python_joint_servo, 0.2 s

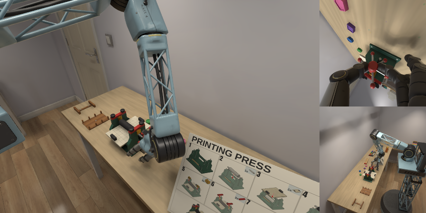R joints 14 73 -31 118 98 82 50, 536 -157 105, 43 66 -62, -87 12 -47, 21, tips 0 -23 175, 30 95 176, 0 21 177, -30 106 172. Torso joints 750. Base. Camera 148 -519 640, 66 50 -56, 58 -81 -3
arm.servo_j([0.245, 1.273, -0.537, 2.053, 1.719, 1.424, 0.867])
arm.gripper.move(0.021)
arm.move_thumb(0.000, -0.023, 0.175)
arm.move_index(0.030, 0.095, 0.176)
arm.move_middle(0.000, 0.021, 0.177)
arm.move_ring(-0.030, 0.106, 0.172)
torso.move(0.750)
base.move(0.000, 0.000, 0.000)

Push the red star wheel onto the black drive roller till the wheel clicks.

arm.servo_j([0.252, 1.304, -0.530, 2.040, 1.732, 1.419, 0.844])
arm.gripper.move(0.006)
arm.move_thumb(0.000, 0.004, 0.163)
arm.move_index(0.030, 0.096, 0.176)
arm.move_middle(0.000, -0.020, 0.155)
arm.move_ring(-0.030, 0.108, 0.171)
torso.move(0.751)
